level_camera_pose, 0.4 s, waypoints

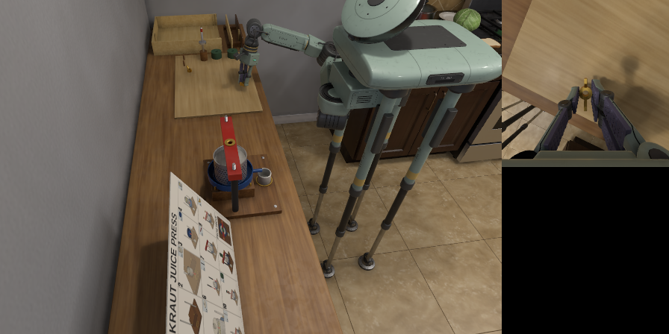R -20 840 1410, -17 98 -13, -60 0 80, 20. Base. Camera 907, 1 71 70, 100 -1 0
R495710602483598487440500580020 B500500500

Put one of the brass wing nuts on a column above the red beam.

R497692566484598486435501576010
